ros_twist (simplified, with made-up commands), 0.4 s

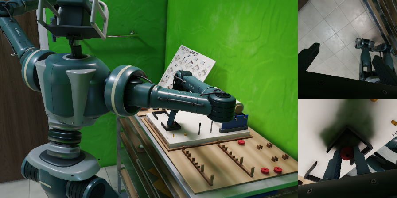R 302 -270 64, -5 20 -98, -98 -22 0, 26. L 357 412 328, 0 0 -100, 0 -100 0, 110. Base. Camera -768 -771 640, 80 46 -37, 51 -86 3

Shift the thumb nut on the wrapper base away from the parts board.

right_twist: {linear: {x: 0.000, y: 0.000, z: -0.020}, angular: {x: 0.00, y: 0.00, z: 0.00}}
right_gripper: {position: 0.015}
left_twist: {linear: {x: 0.000, y: 0.000, z: 0.000}, angular: {x: 0.00, y: 0.00, z: 0.00}}
left_gripper: {position: 0.110}
cmd_vel: {linear: {x: 0.000, y: 0.000}, angular: {z: 0.000}}
